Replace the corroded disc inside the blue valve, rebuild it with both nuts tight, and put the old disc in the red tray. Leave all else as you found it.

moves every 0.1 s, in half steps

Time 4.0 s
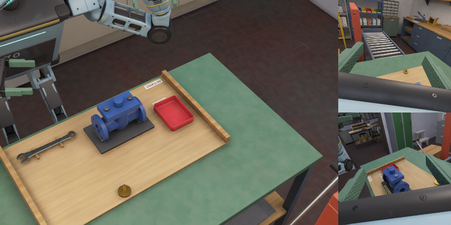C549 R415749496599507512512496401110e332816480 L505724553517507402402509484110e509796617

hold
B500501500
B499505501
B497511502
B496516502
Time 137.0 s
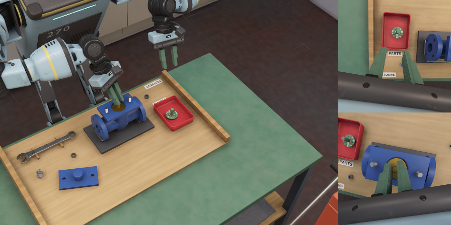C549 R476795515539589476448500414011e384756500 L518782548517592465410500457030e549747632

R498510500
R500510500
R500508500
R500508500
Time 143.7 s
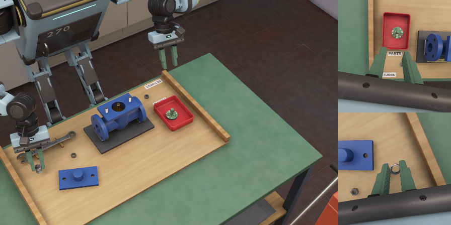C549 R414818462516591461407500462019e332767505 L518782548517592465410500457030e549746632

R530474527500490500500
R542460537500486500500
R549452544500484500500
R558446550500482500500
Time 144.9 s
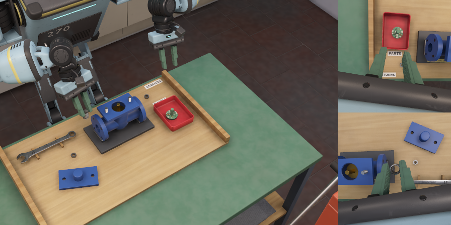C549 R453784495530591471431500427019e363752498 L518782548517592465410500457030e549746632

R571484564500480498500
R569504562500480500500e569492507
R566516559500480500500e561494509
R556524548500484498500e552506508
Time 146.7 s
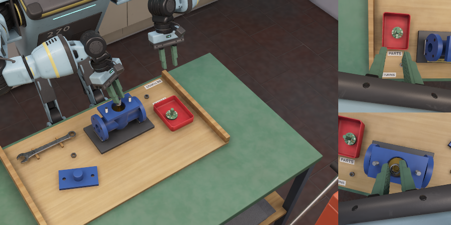C549 R476792515536591478449500414019e385753501 L518782548517592465410500457030e549746632

R500512500
R500510500
R500510500
R500512500
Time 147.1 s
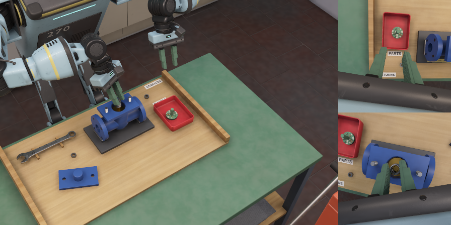C549 R476794515536591478449500414019e385755500 L518782548517592465410500457030e549746632

R500512500
R500510500
R500510500
R500510500
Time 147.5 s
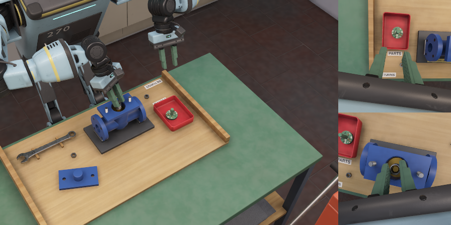C549 R476797515536591478449500414019e385756500 L518782548517592465410500457030e549746632

R500510500
R500510500
R500510500
R500508498
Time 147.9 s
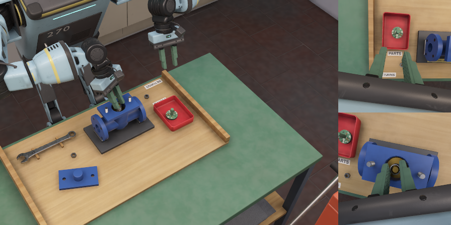C549 R476799515536591478449500414019e385757500 L518782548517592465410500457030e549746632

hold
hold
R498502500500500500513
hold
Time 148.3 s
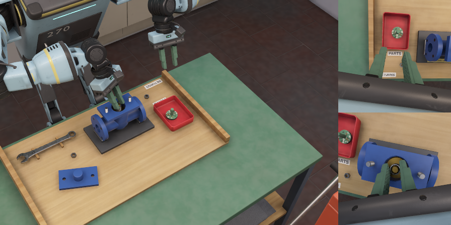C549 R476799515536591479449500414027e384758500 L518782548517592465410500457030e549746632

R500502500
hold
R500494500
R496484501
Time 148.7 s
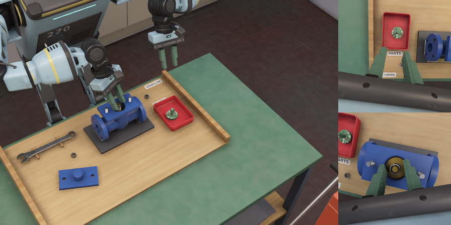C549 R476798515536591479449500414032e384758500 L518782548517592465410500457030e549746632

R491474494500502500500
R482468481500506500500
R473466464500508500523
R466466449500510500500
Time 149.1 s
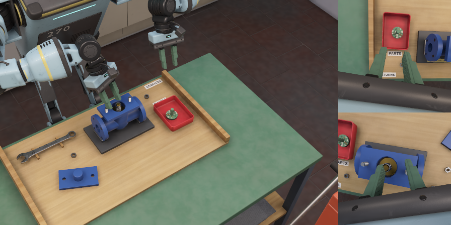C549 R472792511536591477446500416038e381755500 L518782549517592465410500457030e549746632

R459470435500514500500
R453480423500516500500
R452498418500518500500e450500495
R452516420500518500500e453504497
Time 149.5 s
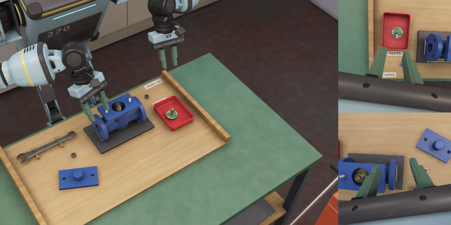C549 R461789492532591473435500424055e370754498 L518782548517592465410500457030e549746632

R456534427500518500500
R461554432500518500500
R461568436500518500500
R462576438500518500500
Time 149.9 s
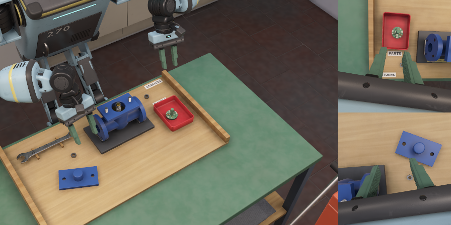C549 R451801478528591469425500434055e361759498 L518782548517592465410500457030e549746632

R464576442500518500500
R469568447500516500500
R473556456498514500500
R479546465498510500500
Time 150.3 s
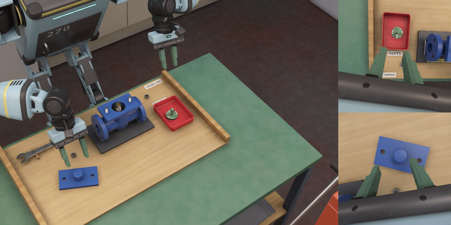C549 R445816467524591466418500443055e356766498 L518782548517592465410500457030e549746632

R488530478500506500500
R494512491500504500500
hold
hold
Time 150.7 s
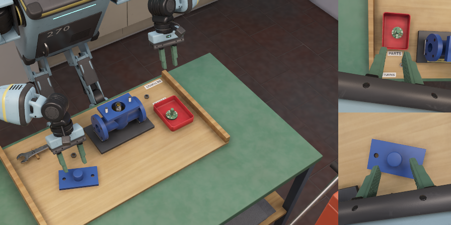C549 R443818465523591465417500445055e355768499 L518782548517592465410500457030e549746632

R504512497
R506524491
R510534486e512510500
R510534486e512510500
